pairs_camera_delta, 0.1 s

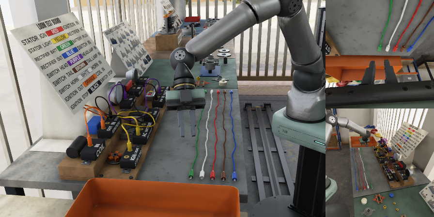R 71 67 932, 5 96 -28, 100 -6 0, 19. Base. Camera 527, -5 -92 -39

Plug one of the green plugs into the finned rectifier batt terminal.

position x=+9 y=+29 z=+0 rotation rx=-4.7 ry=+5.5 rz=+2.4 | base forward=+0 left=+0 turn_left=+0.0
